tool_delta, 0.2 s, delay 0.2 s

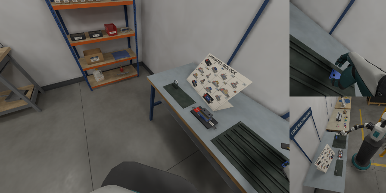R 745 629 137, 19 98 9, 87 -21 44, 44, tips 15 17 124, 24 76 125, 6 77 125, -10 40 66, -21 39 60. Base. Camera 691, 0 73 69, 100 0 0

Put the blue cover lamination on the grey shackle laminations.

R462509518497500500499t500500500i500499500m500500500r500500500l500500499 B500500500
